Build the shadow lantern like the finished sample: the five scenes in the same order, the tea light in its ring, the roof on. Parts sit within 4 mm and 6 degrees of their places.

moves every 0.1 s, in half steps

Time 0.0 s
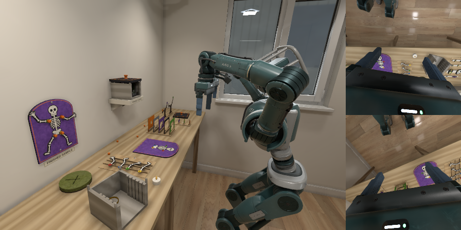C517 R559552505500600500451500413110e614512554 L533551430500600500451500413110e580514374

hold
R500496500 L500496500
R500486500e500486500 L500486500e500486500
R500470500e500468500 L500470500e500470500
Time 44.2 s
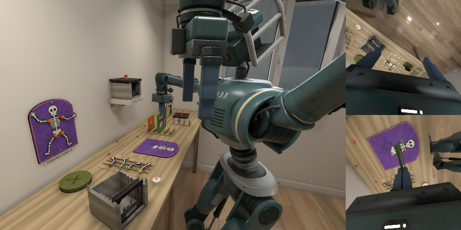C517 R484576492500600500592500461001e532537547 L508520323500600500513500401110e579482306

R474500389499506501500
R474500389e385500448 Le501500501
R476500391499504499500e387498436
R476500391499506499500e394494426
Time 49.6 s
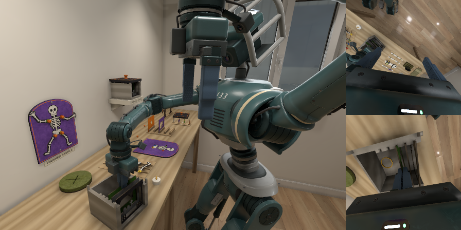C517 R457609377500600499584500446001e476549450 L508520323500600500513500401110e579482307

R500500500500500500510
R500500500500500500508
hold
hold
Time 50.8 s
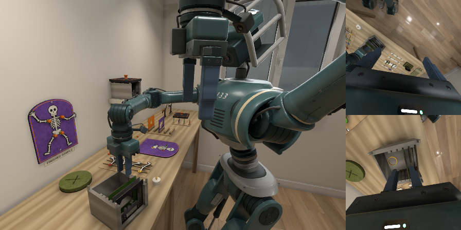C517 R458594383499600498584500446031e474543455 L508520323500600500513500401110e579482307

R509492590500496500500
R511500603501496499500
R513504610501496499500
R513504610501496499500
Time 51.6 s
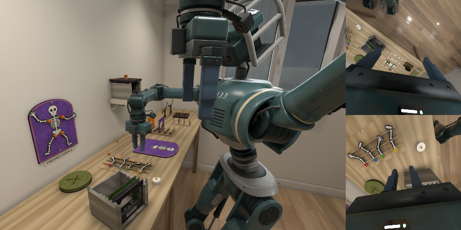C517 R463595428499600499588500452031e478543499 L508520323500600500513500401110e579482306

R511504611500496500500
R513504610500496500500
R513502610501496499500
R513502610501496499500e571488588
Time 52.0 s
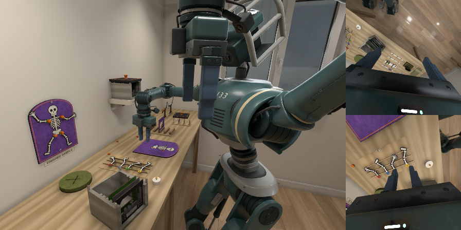C517 R465596451499600498589500454031e490543520 L508520323500600500513500401110e579482306

R513504610501496499500
R513504610501496501500
R513504610501496501500
R511504611501494499500
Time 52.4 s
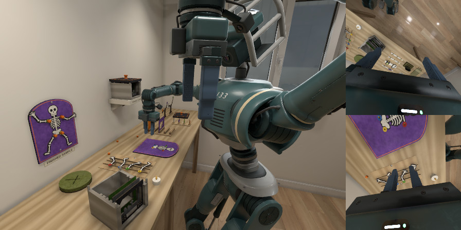C517 R468596474499600499590500457031e508541536 L508520323500600500513500401110e579482306

R513504610
R511502609500496500500
R511502609501496501500
R511504611501496501500
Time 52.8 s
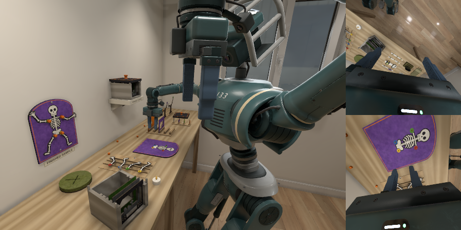C517 R471597497499600499592500460031e527540545 L508520323500600500513500401110e579482306

R511504611501496499500
R513504610501496499500
R513504610500496500500
R513502610501496501500
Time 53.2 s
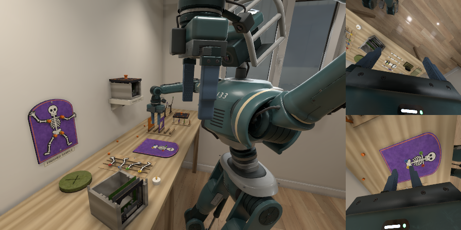C517 R473598521499600499593500463031e542538549 L508520323500600500513500401110e579482306

R513502610501494501500
R513504610e538500503
R511504611501496499500e528504502
R511504611501496499500
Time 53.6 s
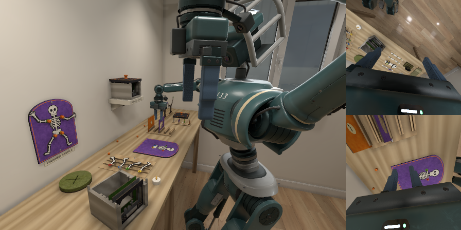C517 R476599544500600499594500466031e550537549 L508519323500600500513500401110e579482307

R513504610501496499500
R514504608501496501500
R511502603501494501500
R509502593
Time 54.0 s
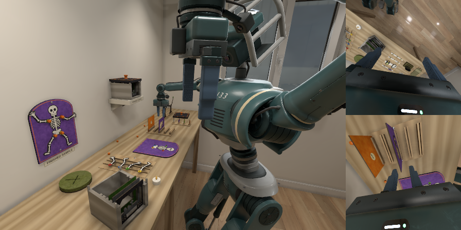C517 R479599567499600499595500469031e552537549 L508520323500600500513500401110e579482307

R506502571
R505502548501498501500
R504500525
hold
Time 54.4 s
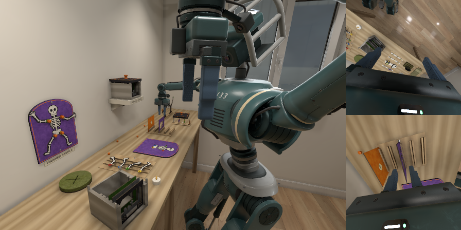C517 R480600575499600499595501470031e550537549 L508520323500600500513500401110e579482307

R499500501501500499500
hold
hold
R499514499
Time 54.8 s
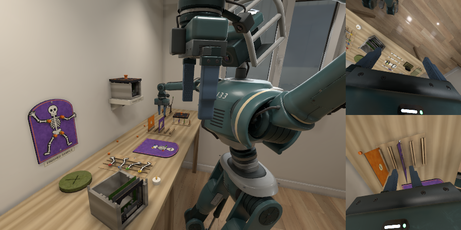C517 R479600576499600500595500470031e550537549 L508520323500600500513500401110e579482307

R497528497
R496538499
R497540500
R500536500
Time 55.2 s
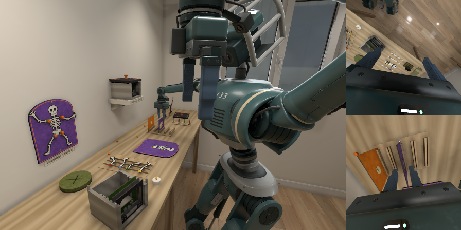C517 R479608575500600500595500470031e548537549 L508520323500600500513500401110e579482307

R503530500
R500516500
hold
hold
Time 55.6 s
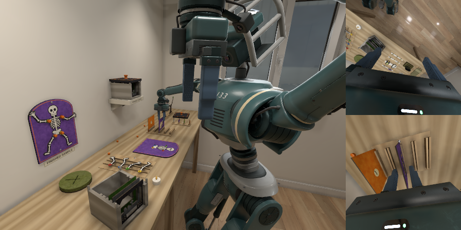C517 R479611575500600500595500470031e547537549 L508520323500600500513500401110e579482307

R500500500500500500470
hold
hold
hold
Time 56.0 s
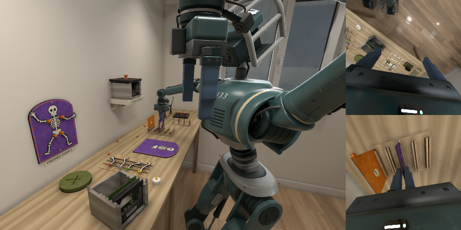C517 R479611575499600500595500470005e547537549 L508520323500600500513500401110e579482307

hold
hold
hold
hold
R500478500
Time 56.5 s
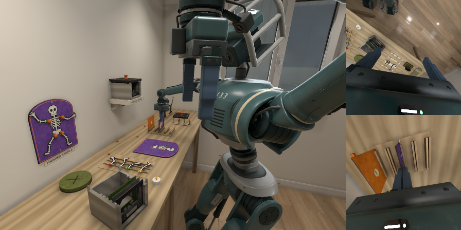C517 R479610575500600499595500470001e547537549 L508520323500600500513500401110e579482307

R500452500
R501424499
R498406493e514502502
R498398479e511504500
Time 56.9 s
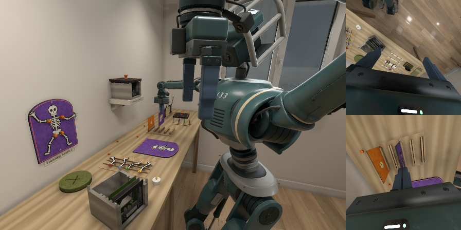C517 R479593574499600500595501470001e550537549 L508520323500600500513500401110e579482307

R494402459
R492418435500502500500
R488436413
R486462397499504499500
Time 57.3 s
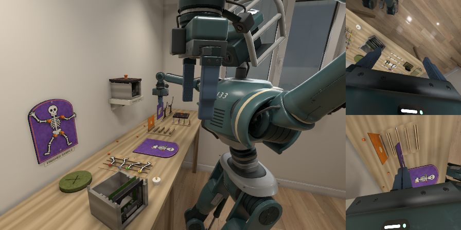C517 R477577559499600500595501469001e551537549 L508520323500600500513500401110e579482306

R484482390499506499500
R484496387
R486500386497504500500
R486500386497504500500
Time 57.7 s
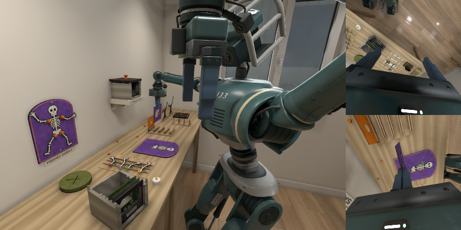C517 R474576536499600500594501466001e548537549 L508520323500600500513500401110e579482306

R486500386497506500500
R483502386
R483502386500504500500
R486500386500506500500
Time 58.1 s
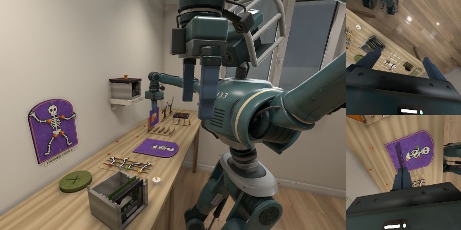C517 R471576512499600500593501463001e537537548 L508520323500600500513500401110e579482306

R487500387
R486500389499504499500e421500476 Le500500500
R484500387499506499500e414496469
R484498387e411498461
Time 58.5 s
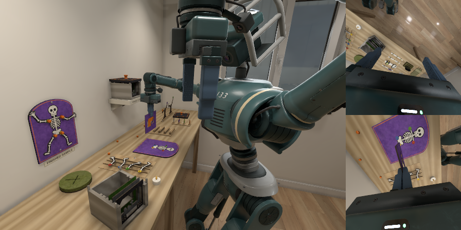C517 R468576488500600500591500459001e520537543 L508519323500600500513500401110e579482306

R486500386500504500500e409496451
R486500386500506500500e410498447
R484498387499506501500e414500440
R486500389497504500500e418496430
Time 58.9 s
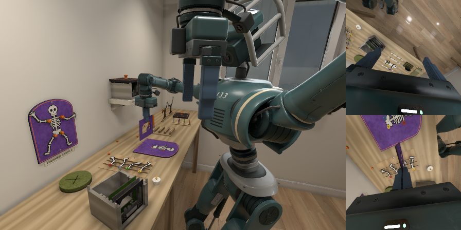C517 R465576464499600500590501456001e501537532 L508520323500600500513500401110e579482306

R484500387499504499500
R484500387500504500500
R486500386499506501500
R486500389499506501500
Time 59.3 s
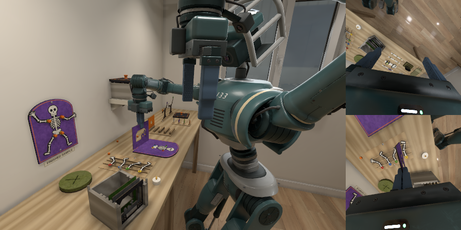C517 R461576441500600500588500453001e485536514 L508520323500600500513500401110e579482307

R486500389
R484500387500504500500
R484500387499506501500
R486500389e473488396
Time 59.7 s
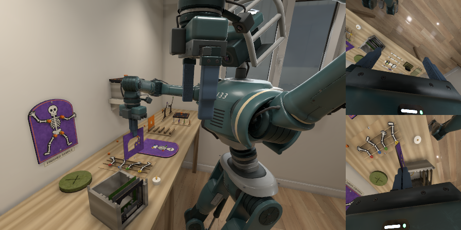C517 R458576417500600500586500450001e475535492 L508520323500600500513500401110e579482307

R486500389499504501500e482486396
R484498387500504500500e490488393
R486500389500504500500
R486504394499504501500
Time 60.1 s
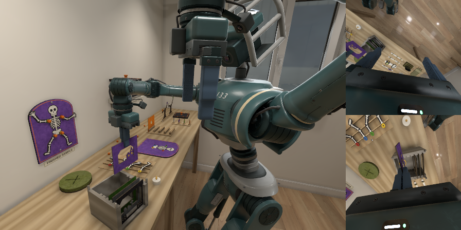C517 R456576393500600500585500447001e473533468 L508520323500600500513500401110e579482307

R486510406499504501500
R490512428
R492514452
R495510476
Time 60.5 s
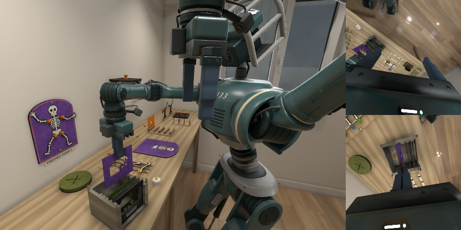C517 R454578380500600500584500446001e475534452 L508520323500600500513500401110e579482307

hold
hold
hold
hold
hold
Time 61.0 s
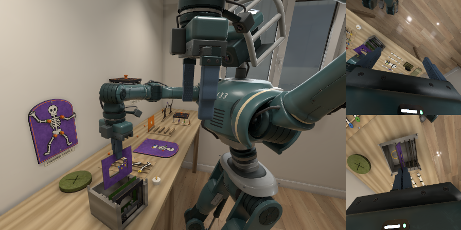C517 R454579379500600500584500446001e475534451 L508520323500600500513500401110e579482307

R499504499
R500508497
R500512497
R500512500
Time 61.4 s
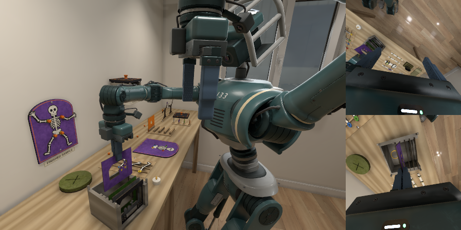C517 R454580379500600499584500446001e475535450 L508520323500600500513500401110e579482307

R500512500
R500512500
R500512500
R500512500
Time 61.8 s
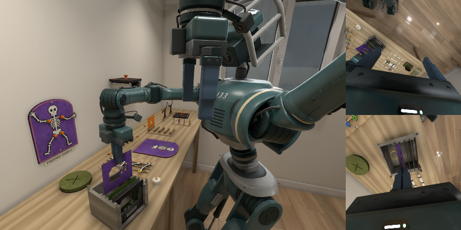C517 R454583379500600500584500446001e475536451 L508520323500600500513500401110e579482307

R500512500
R500512500
R500510500
R500510500
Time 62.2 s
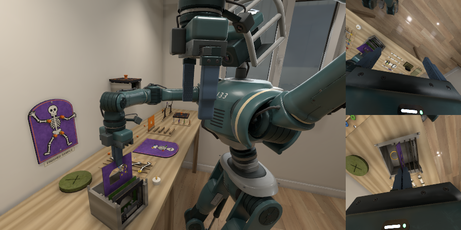C517 R453585379500600499584500446001e475537451 L508520323500600500513500401110e579482307

R500512500
R500512500
hold
R500500500
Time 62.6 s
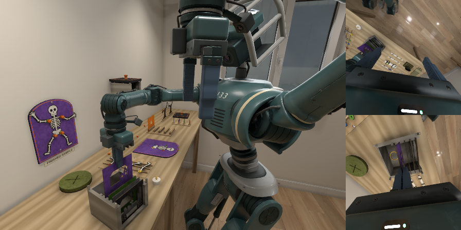C517 R454587379500600499584500446001e475538451 L508520323500600500513500401110e579482307

hold
hold
hold
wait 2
R500502500
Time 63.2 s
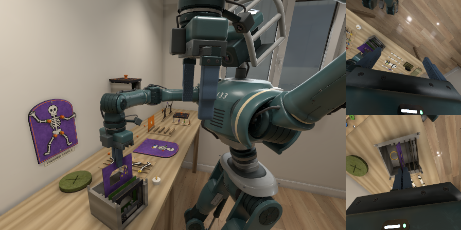C517 R454586379500600499584500446001e475538451 L508520323500600500513500401110e579482307

R500506500
R500512500
R500510500
hold
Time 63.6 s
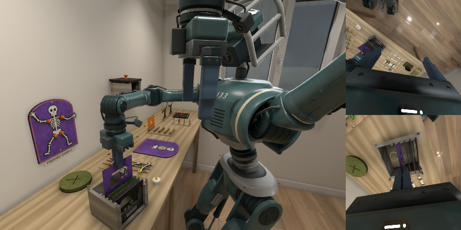C517 R454588379500600500584500446001e475539451 L508520323500600500513500401110e579482307

hold
R499520501
R499544501
R500564500
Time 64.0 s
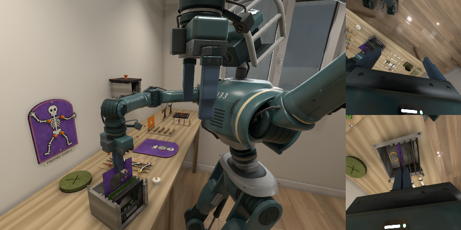C517 R454592379500600499584500446001e475542451 L508520323500600500513500401110e579482307

R500570500
R500564500
R500552500
R500536500
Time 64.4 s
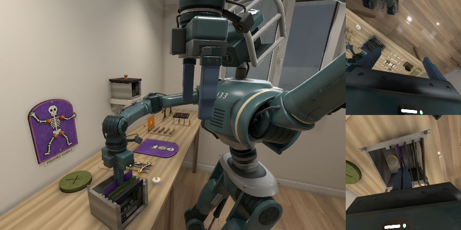C517 R453605379500600500584500446001e476549451 L508520323500600500513500401110e579482307

R500526500
R500514500
hold
hold
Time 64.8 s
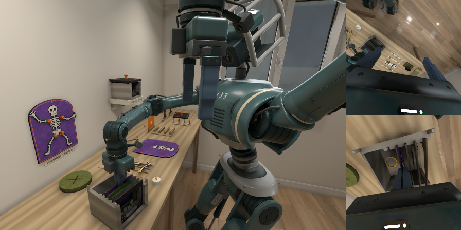C517 R453609379500600499584500446001e476551451 L508520323500600500513500401110e579482307

R500500500500500500510
R500500500500500500508
hold
hold
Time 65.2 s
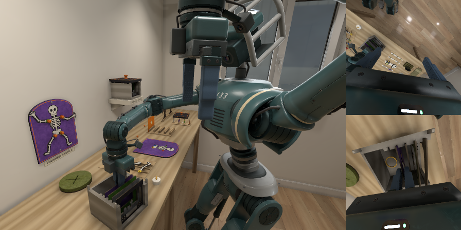C517 R453609379500600500584500446009e476551451 L508520323500600500513500401110e579482307

hold
hold
R500478500
R501454501500500500522e494470503
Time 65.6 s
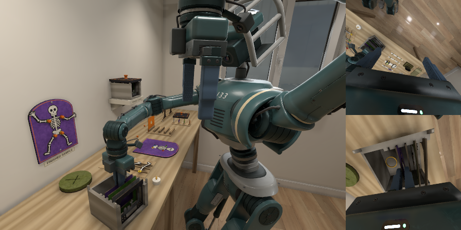C517 R453607379500600500584500446009e476550451 L508520323500600500513500401110e579482307

R500436508
R501434520
R504448542500498500500
R507472566
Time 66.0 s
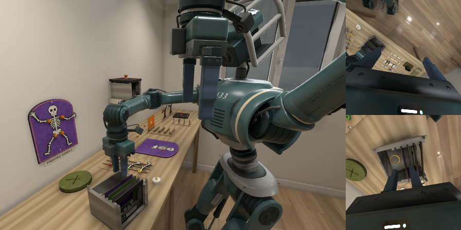C517 R454595383499600499584500446031e474543456 L508520323500600500513500401110e579482307

R508490589500496500500
R508500603e494500606
R510504610501496499500e501498610
R511504611501494499500
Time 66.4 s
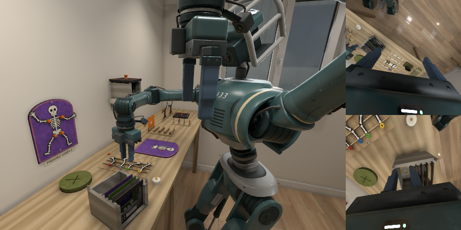C517 R456594404499600499586501448031e473543477 L508520323500600500513500401110e579482307

R511504611
R511504611501496499500
R509504611501496499500
R509504611500496500500
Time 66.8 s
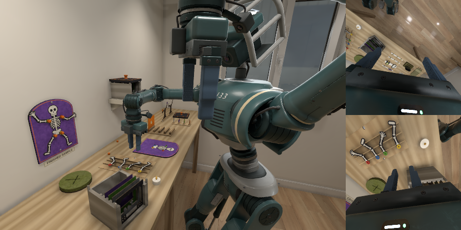C517 R458595427499600499587501451031e478544500 L508520323500600500513500401110e579482307

R511504611500496500500
R511504611501494499500e554490591
R510504610
R508504609500496500500
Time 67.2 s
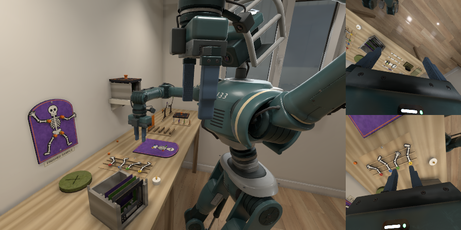C517 R460595451499600499589500454031e490543520 L508520323500600500513500401110e579482307

R510504610500496500500
R510504613501496499500
R510504610501496499500
R510504610500496500500
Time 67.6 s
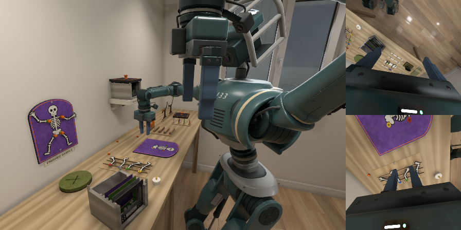C517 R462596474499600499590500457031e506543536 L508520323500600500513500401110e579482307

R510504610500496500500
R509504611500496500500
R510504610501494499500
R511502611
